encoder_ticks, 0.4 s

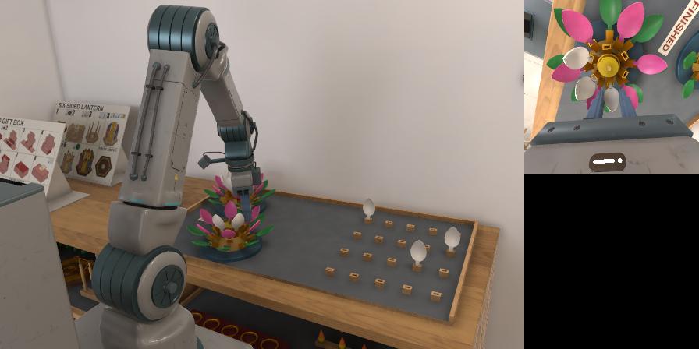R joints 2 21 18 114 -13 45 82, 502 94 98, 5 -4 -100, 85 53 2, 26. Torso joints 462. Base. Camera -364 -496 568, 80 50 -33, 51 -86 -5
2072,2284,2258,3346,1896,2556,2985,26,462,0,0,2048

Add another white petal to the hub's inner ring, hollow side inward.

2087,2291,2279,3348,1881,2553,3001,23,462,0,0,2048
